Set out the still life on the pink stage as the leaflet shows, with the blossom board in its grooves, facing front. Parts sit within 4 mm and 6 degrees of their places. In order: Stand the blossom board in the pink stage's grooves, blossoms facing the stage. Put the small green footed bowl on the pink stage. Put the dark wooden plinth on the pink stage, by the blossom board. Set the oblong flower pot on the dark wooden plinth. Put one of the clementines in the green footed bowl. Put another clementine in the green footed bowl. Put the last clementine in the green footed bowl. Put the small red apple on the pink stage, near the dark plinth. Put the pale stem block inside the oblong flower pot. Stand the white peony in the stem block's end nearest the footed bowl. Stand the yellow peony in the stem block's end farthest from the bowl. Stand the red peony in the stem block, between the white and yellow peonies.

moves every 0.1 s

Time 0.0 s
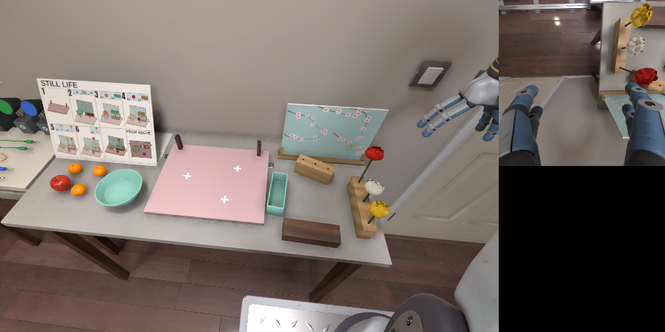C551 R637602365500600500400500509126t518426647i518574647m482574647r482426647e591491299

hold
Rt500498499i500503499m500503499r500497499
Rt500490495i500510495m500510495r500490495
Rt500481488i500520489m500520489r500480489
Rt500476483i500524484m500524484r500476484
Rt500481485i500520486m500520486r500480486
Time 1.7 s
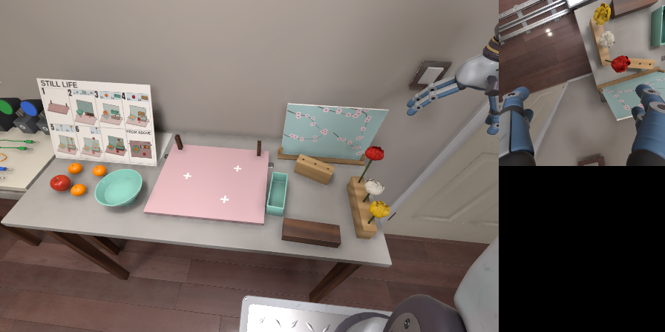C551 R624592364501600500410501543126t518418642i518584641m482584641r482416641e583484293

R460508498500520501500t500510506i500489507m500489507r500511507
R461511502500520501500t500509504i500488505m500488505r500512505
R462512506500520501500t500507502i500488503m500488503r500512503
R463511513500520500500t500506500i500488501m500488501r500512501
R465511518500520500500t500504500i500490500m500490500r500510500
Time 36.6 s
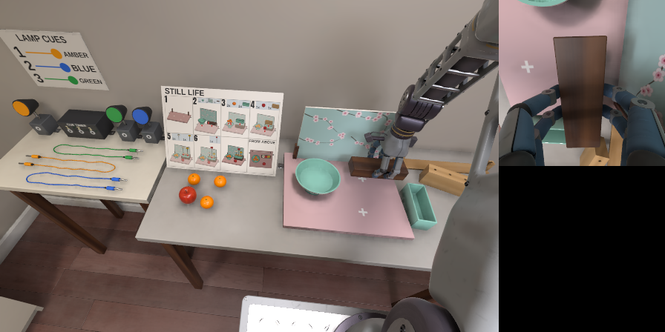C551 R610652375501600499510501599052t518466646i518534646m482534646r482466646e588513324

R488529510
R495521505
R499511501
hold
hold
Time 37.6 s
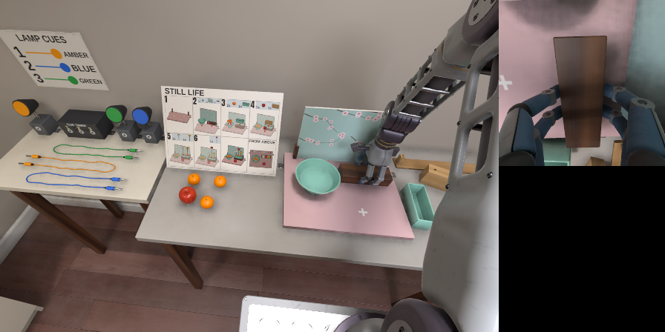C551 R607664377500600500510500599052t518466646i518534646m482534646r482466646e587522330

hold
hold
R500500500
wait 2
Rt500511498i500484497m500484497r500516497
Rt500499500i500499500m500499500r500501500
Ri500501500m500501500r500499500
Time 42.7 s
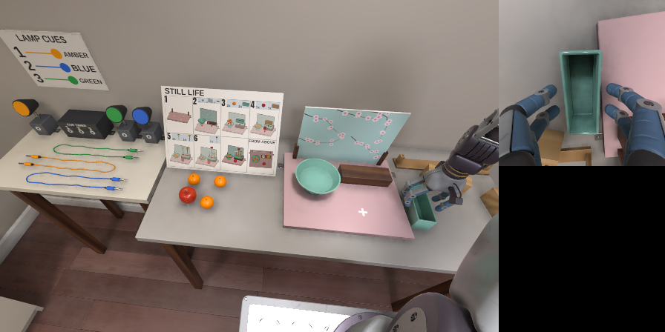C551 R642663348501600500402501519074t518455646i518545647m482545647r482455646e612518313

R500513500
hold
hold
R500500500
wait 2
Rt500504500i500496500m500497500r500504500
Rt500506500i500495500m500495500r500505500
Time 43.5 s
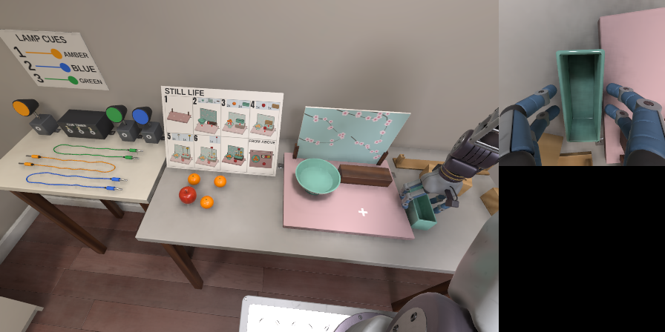C551 R642666348501600500402501519073t518455646i518545647m482545647r482456646e612520314

Ri500495500r500505500
Rt500505500i500495500m500495500r500505500
Rt500505500i500495500m500495500r500505500
Rt500505500i500495500m500495500r500505500
Rt500505500i500495500m500495500r500505500
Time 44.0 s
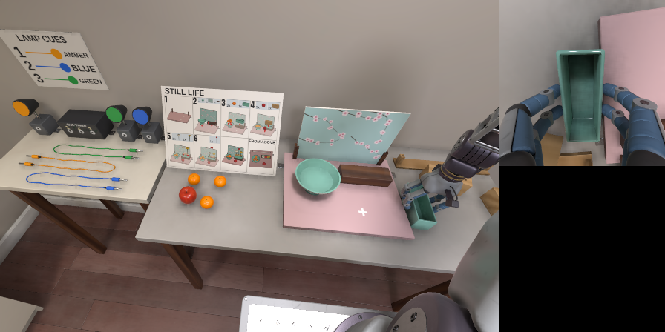C551 R642666348501600500402501519057t518464646i518537647m482537647r482463646e612520314

Rt500505500i500495500m500495500r500505500
Rt500499500i500495500m500495500r500505500
Rt500502500r500503500
Rt500508499i500488498m500488498r500511498
Rt500515497i500481496m500481496r500519496
R500495500t500515497i500479495m500479495r500522495
R500485500r500521495
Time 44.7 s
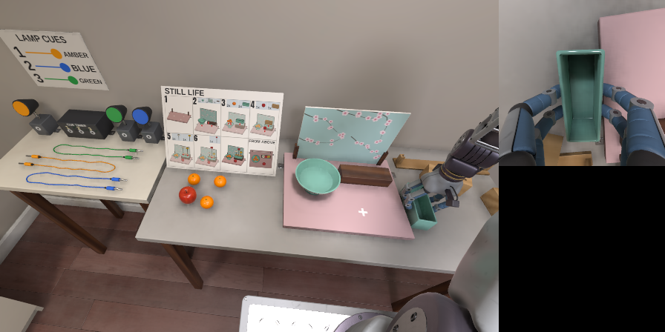C551 R642665348501600500402501519050t518467647i518534647m482534647r482467647e612520314

R500475501500501500500r500520495
R500470501500503500500
R499470502500507500500
R497473503500513500500
R493477506500517500500
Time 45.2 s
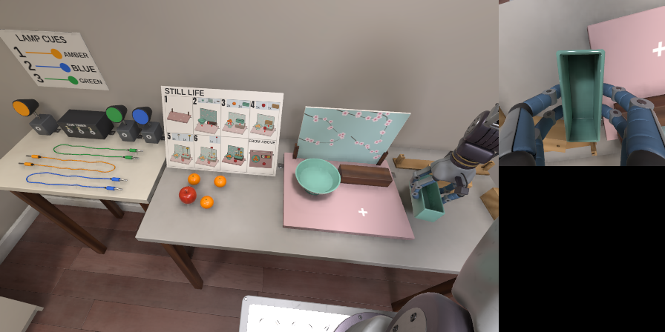C551 R642651349501600500405501532050t518467647i518534647m482534647r482467647e608511310

R489481508500519500500
R487484511500519500500
R485489513500519500500
R483492515500519501500
R482495515500520501500
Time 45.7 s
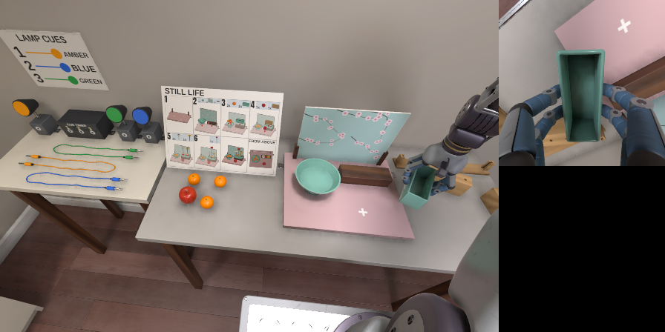C551 R634645355500600500421501561050t518467647i518534647m482534647r482467647e602506311

R482497515500519500500
R482498515500519500500
R482499515500519500500
R482500515500519500500
R481501515500519500500
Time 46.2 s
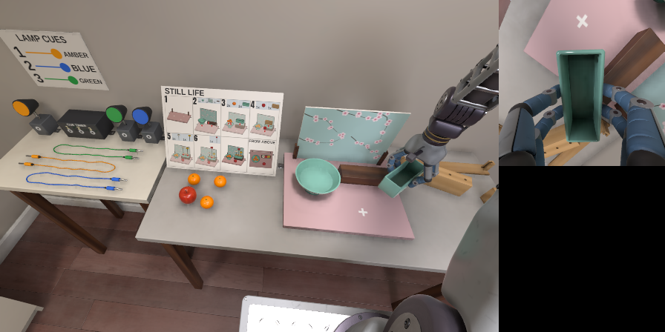C551 R626645362501600499443501582050t518467647i518534647m482534647r482467647e596507315

R482501515501519500500
R482501515501519500500
R482501515500519500500
R482501515500519501500
R482501515500519501500
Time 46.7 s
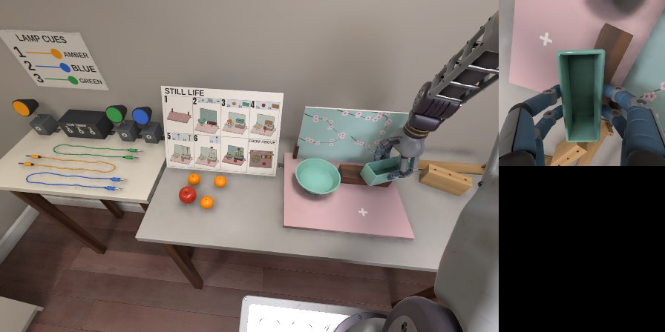C551 R616646370500600500476500597050t518467647i518534647m482534647r482467647e591508319

R482501514500520500500
R481502515500520500500
R483501514501518500500
R485501513501516500500
R489500509500511500500
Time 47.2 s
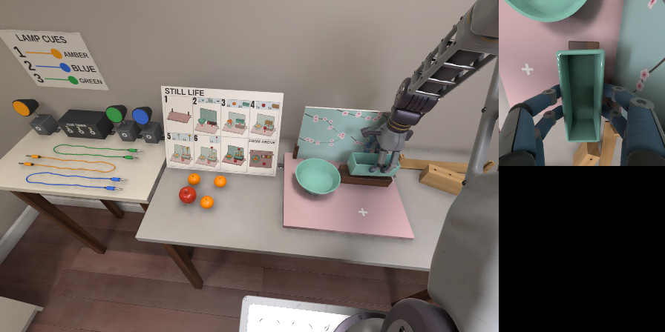C551 R608647377500600500507500600050t518467647i518534647m482534647r482467647e585510323

hold
R499499501500501500500
hold
hold
R500503499
R501507499499500501500
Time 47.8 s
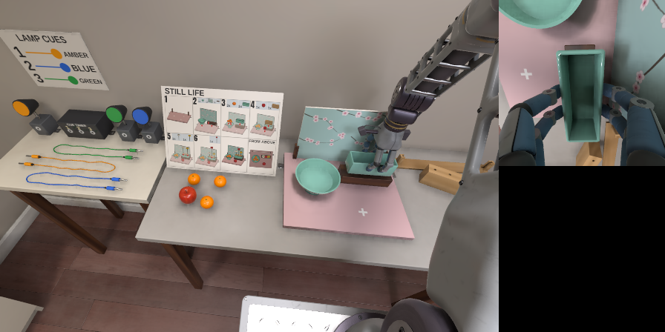C551 R607648378500600500510500600050t518467647i518534647m482534647r482467647e585511324

R501509498
R501507499
hold
R500501500
hold
hold
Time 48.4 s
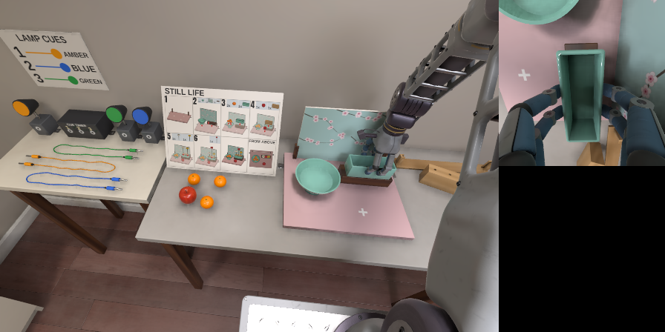C551 R607651377500600499510501600050t518467647i518534647m482534647r482467647e586513325

R500500500t500507499i500489498m500489498r500510498
Rt500501500i500499500m500499500r500501500
Rt500499500i500501500m500501500r500499500
hold
Rt500499500i500501500m500501500r500499500
Ri500501500m500501500
Rt500495500i500505500m500505500r500495500
hold
Ri500503500m500503500
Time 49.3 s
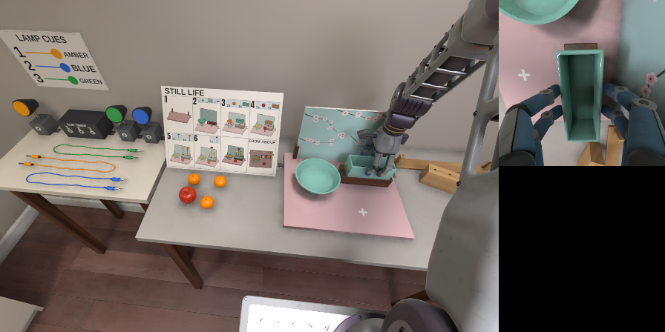C551 R607651377500600499510501600061t518461647i518539647m482539647r482462647e586513325

Rt500499500r500499500
R500494500
R500484500
R498474500
R494468500500498500500
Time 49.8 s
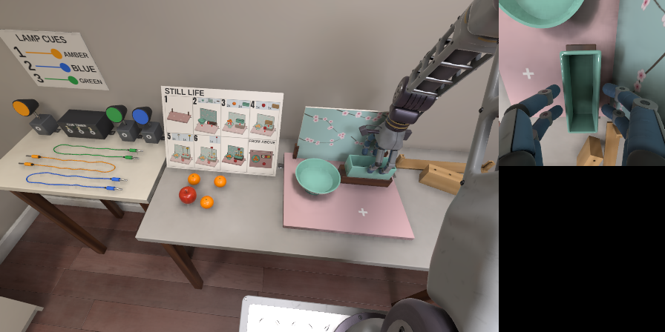C551 R607646377500600499510501600063t518460647i518539647m482539647r482460647e585510323

R482472500500494500500
R463483499500488500500
R448497498500485500500
R443503498500483500500
R443507498500484500500
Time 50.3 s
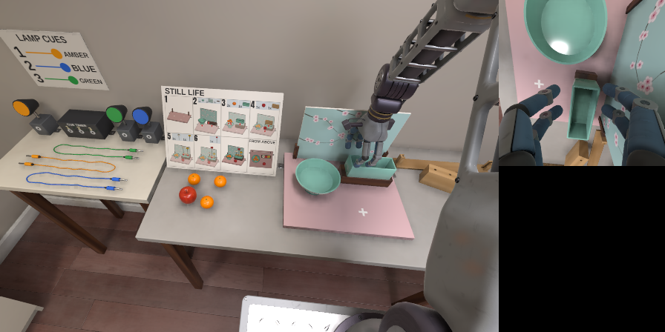C551 R589639377500600499490501599063t518460647i518539647m482539647r482460647e573502321

R443508499500484500500
R443509498500483500500
R443509498500483501500
R443509498500483501500
R443510498500484501500
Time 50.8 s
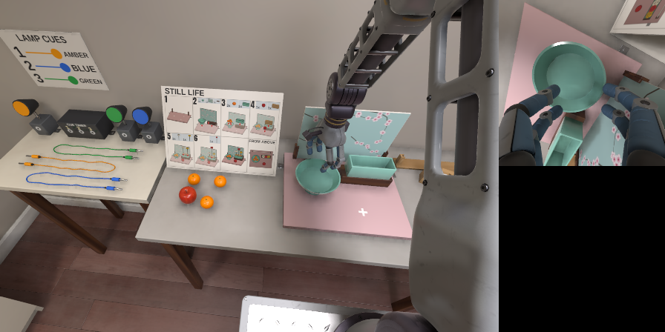C551 R560643376500600499462501592063t518460647i518539647m482539647r482460647e557503323

R443510498500484500500
R443509498500484500500
R443509498500483500500
R443509498500483501500
R443509498500483501500
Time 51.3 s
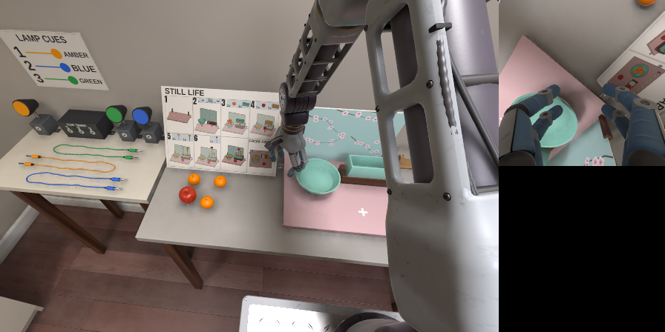C551 R531648375501600499437501578063t518460647i518539647m482539647r482460647e539506325

R443509499500484501500
R443509498500484500500
R443509498501484500500
R443509497500483501500
R443509498500483501500
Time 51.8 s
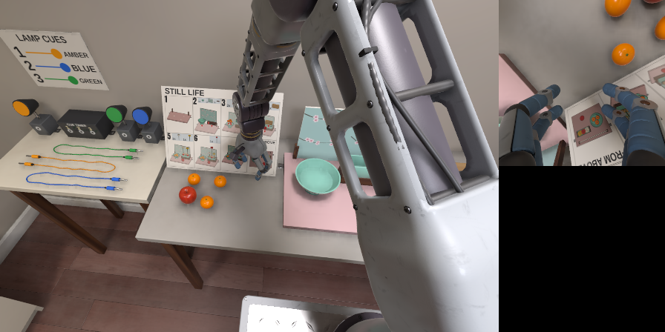C551 R503652374501600500418501557063t518460647i518539647m482539647r482460647e521512325

R443509498500483501500
R443509498501484500500
R443509498500484500500
R443509498500484501500
R444509499500484501500
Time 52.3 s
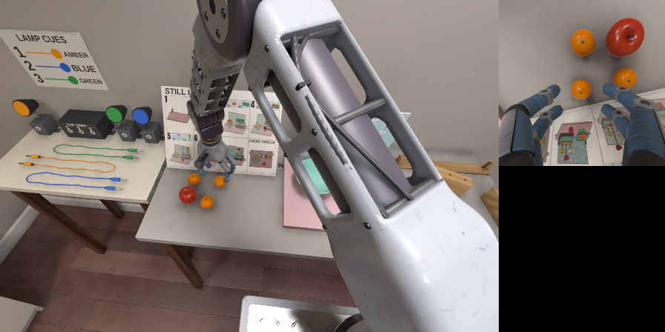C551 R474657374501600500405501531063t518460647i518539647m482539647r482460647e504521323

R447509498500484501500
R454507498500486500500
R466505499500490501500
R479503500501494501500
R491502500
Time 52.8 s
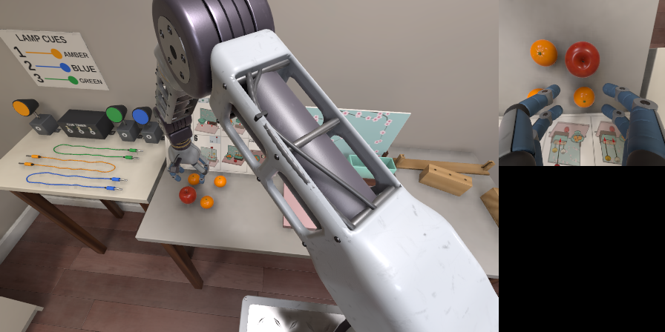C551 R454660373500600500401500511063t518460647i518539647m482539647r482460647e493530320

hold
hold
hold
hold
hold
R501508500
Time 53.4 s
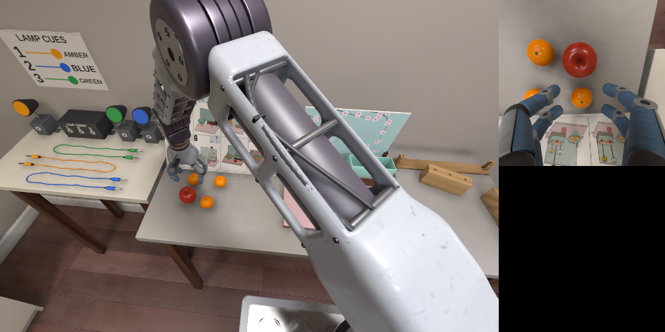C551 R453660373500600501401500510063t518460647i518539647m482539647r482460647e493530320

R501517501499500500500
R501523501
R500521501
R500517501
R500513501
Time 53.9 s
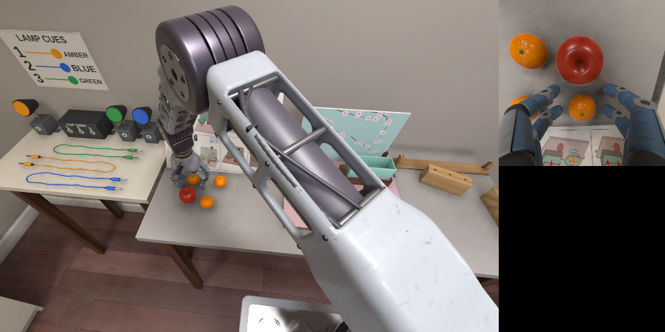C551 R454670373500600500401500510063t518460647i518539647m482539647r482460647e492537323

R500507501
hold
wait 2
Rt500504500i500496500m500496500r500504500
Rt500507500i500493500m500493500r500507500
Rt500510500i500490500m500490500r500510500
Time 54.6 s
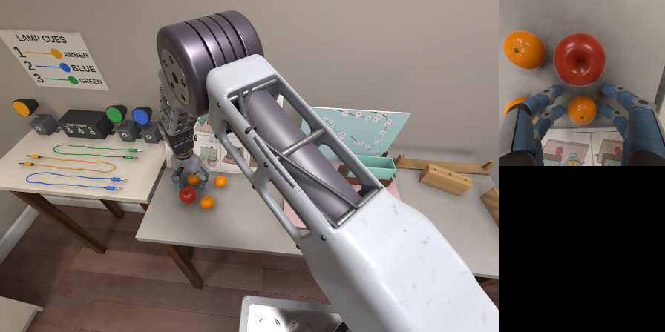C551 R453671374500600500400500510054t518465647i518535647m482535647r482465647e491538323

Rt500511500i500489500m500489500r500511500
Rt500503499i500496499m500496499r500504499
Rt500507498i500490498m500490498r500510498
Rt500506498i500490497m500489497r500511497
Rt500507499
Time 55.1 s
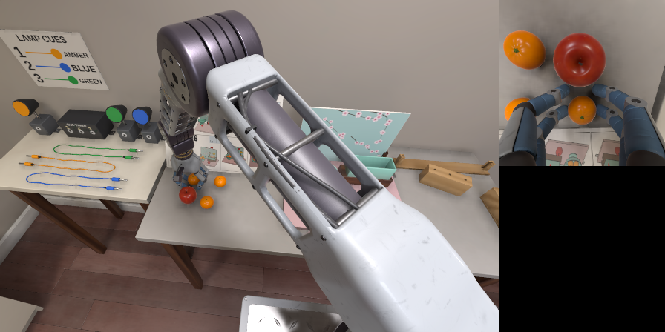C551 R453671374500600500400500510029t518476645i518521645m482528646r482472646e491538323

Rm500489498
Ri500498500m500490498r500510498
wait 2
R501494500
R501484500
R508472500
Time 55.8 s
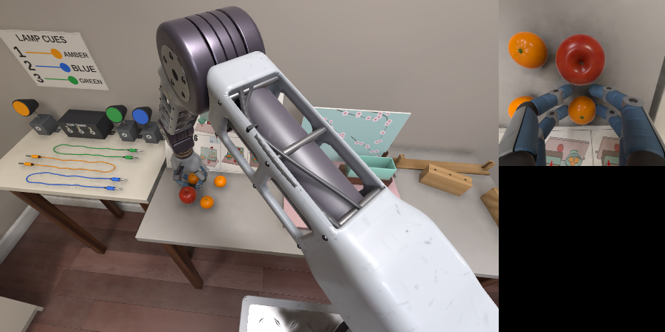C551 R454669373500600500400500510023t518479645i518518644m482528646r482472646e492536323

R520464500
R535465500
R546472499
R553481499
R556486499
